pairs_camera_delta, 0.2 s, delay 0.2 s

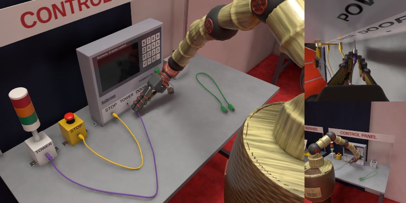R -69 27 1281, -66 74 13, 48 28 83, 13. Base. Camera 1735, -2 -78 -63

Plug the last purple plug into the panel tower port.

position x=-7 y=-6 z=+5 rotation rx=+0.1 ry=+0.0 rz=+0.3 grip=-13
